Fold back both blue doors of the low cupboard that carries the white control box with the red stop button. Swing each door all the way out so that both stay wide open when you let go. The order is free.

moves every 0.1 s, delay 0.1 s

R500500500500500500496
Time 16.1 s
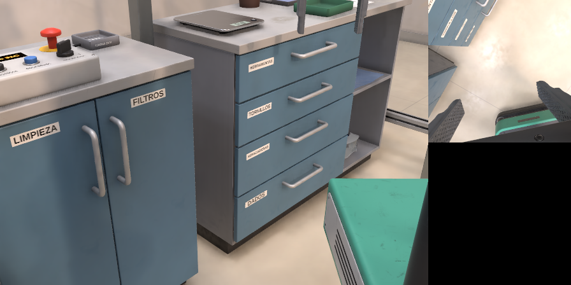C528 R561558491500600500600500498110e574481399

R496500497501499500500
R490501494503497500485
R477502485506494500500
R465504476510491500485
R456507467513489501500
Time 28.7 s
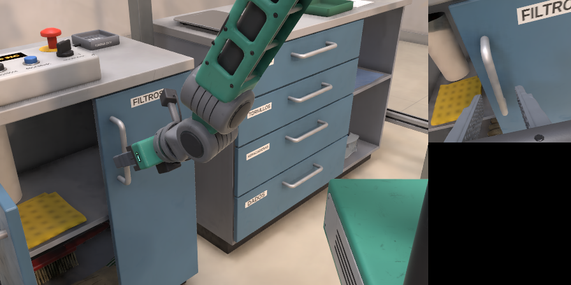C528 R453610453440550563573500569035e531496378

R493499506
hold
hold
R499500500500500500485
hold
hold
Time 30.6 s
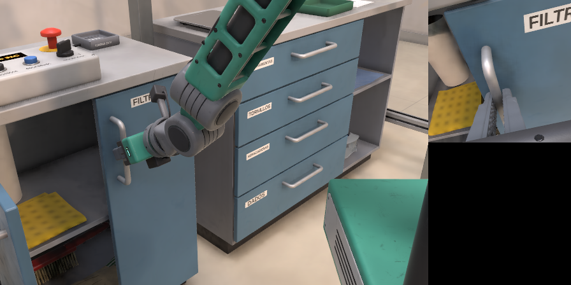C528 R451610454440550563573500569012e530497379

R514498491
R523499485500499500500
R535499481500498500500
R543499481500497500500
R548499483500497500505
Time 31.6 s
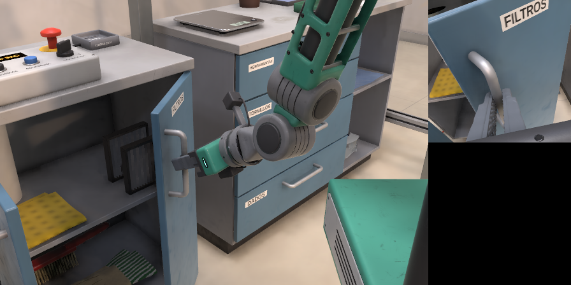C528 R490609443435550557565499576012e552487385

R551501512499498500500
R551501516499498500500
R548501521499498501500
R546501525500498501500
R544501530500498501500
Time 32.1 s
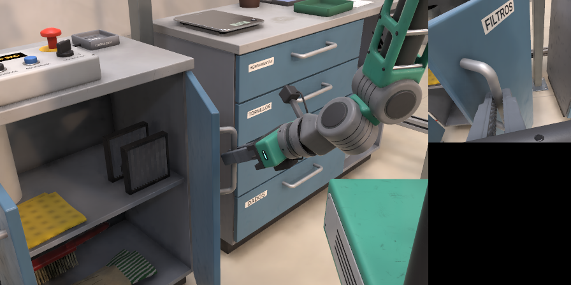C528 R511609450432550554562499578012e574490393

R541501533499497500500
R536501534
R531501534499498500500
R524501530
R518501525500499500500
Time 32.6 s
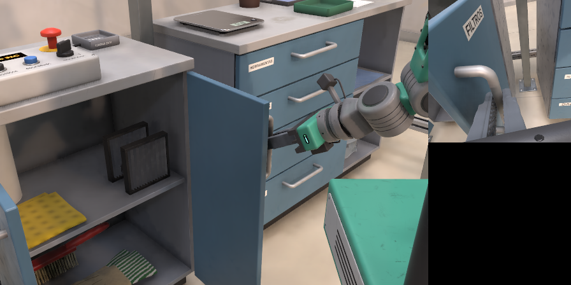C528 R527609465430550551559499581012e587495397

R512501517500499500500
R507501511
R503501505
hold
hold
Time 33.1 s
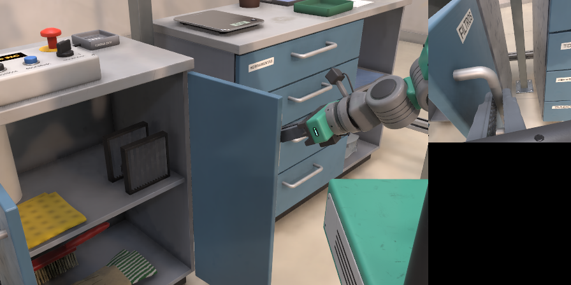C528 R530609469429550550557499582012e589496399

R500500500500500500500
hold
hold
hold
R500500500500500500515
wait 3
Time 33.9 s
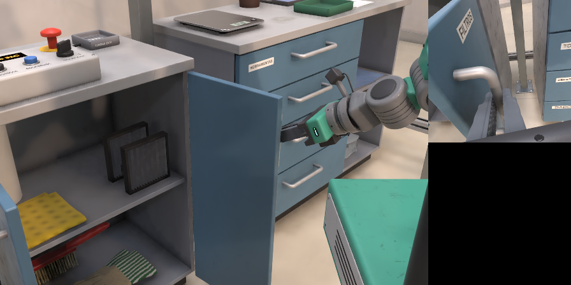C528 R530609469429550550557499582022e589496399

R500500500
hold
R502500499
R507500495499501500500
R517500488
R531499477
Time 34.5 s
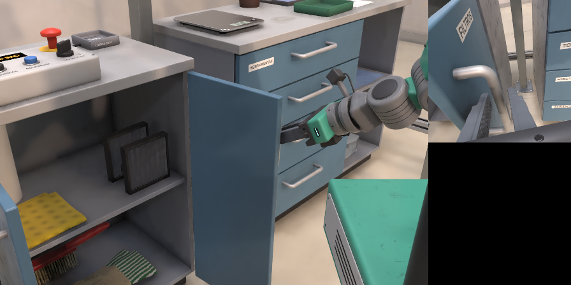C528 R532609468430550550558500582027e591496398

R540494470498500498540
R543482469496500494540
R538471473493499489540
R532462477490499486540
R526458482489500485540
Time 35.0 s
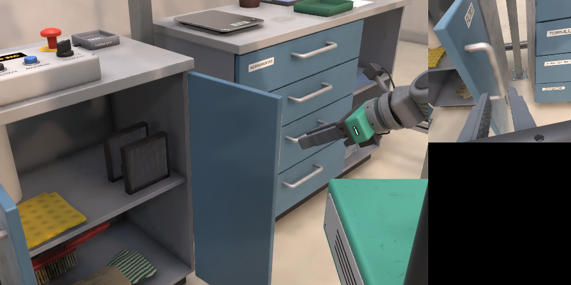C528 R550602455435559547558499581030e596480383

R520457486490500487540
R515463489492500490540
R509472493495499494537
R505482496
R502492499
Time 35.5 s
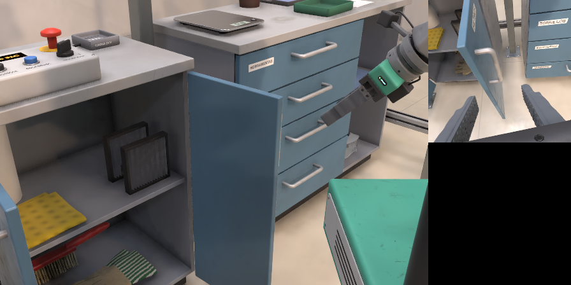C528 R558584449446574539558499581080e589465365

R500497500499500500500
hold
hold
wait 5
R501501500
hold
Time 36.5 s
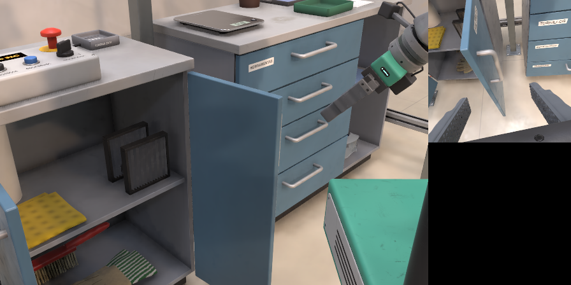C528 R558584449446574539558500581090e589465365

hold
hold
hold
hold
hold
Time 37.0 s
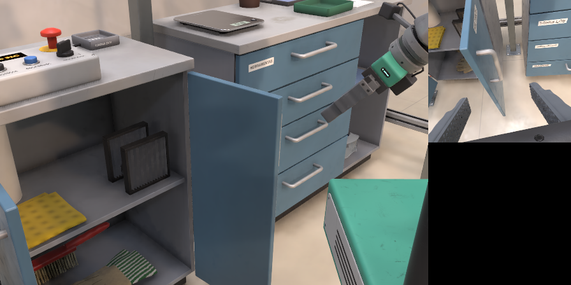C528 R558584449446574539558500581090e589465365

hold
hold
hold
hold
hold
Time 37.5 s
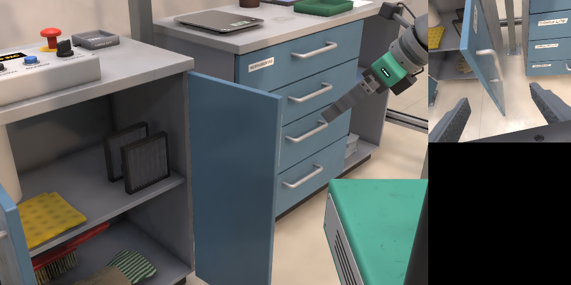C528 R558584449446574539558500581090e589465365

done
